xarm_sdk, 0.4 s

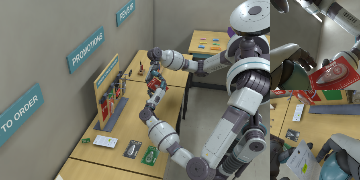R 538 -67 232, -70 60 -40, 65 29 -71, 50, tips 21 9 153, 21 103 155, 8 56 79. L 553 -30 265, 42 -91 2, 64 28 -72, 95, tips 22 0 153, 33 -115 155, 9 -116 154. Base. Camera 247 1332 1183, 26 -79 -56, -96 -29 -4
right.set_servo_cartesian([537.9, -67.4, 231.6, -119.4, -35.9, 67.8])
right.set_gripper_position(358)
right.move_thumb(21.4, 8.7, 153.2)
right.move_index(21.4, 102.6, 154.8)
right.move_middle(8.4, 55.8, 79.5)
left.set_servo_cartesian([553.4, -30.0, 264.8, -88.7, 44.0, -154.3])
left.set_gripper_position(680)
left.move_thumb(21.6, 0.3, 153.5)
left.move_index(33.3, -115.2, 154.5)
left.move_middle(9.1, -115.5, 154.4)
base.move(0.0, 0.0, 0.0)

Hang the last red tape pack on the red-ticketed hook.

right.set_gripper_position(247)
right.move_thumb(21.9, 14.8, 153.2)
right.move_index(22.0, 95.9, 154.6)
right.move_middle(8.5, 55.9, 79.4)
left.set_servo_cartesian([557.7, -39.0, 264.9, -88.1, 44.3, -153.4])
left.set_gripper_position(664)
left.move_thumb(21.6, -1.1, 153.5)
left.move_index(33.3, -114.8, 154.5)
left.move_middle(9.1, -115.1, 154.4)
